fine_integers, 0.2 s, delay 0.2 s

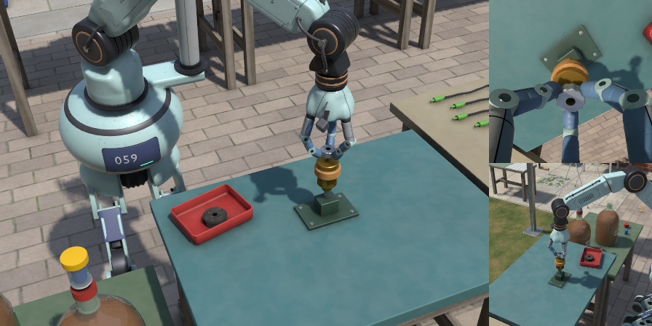R 449 362 169, 0 0 -100, -90 -44 0, 25, tips 0 -21 146, 18 10 146, -18 11 146. Camera 1332 -69 871, -77 22 -60, 31 95 -5
44851,36158,16946,26616,-16644,11,2547,0,-2063,14586,1812,1022,14586,-1784,1063,14576

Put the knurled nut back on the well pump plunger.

44843,36158,16087,26622,-16652,18,1073,0,-1230,14245,595,405,14002,-580,360,13975
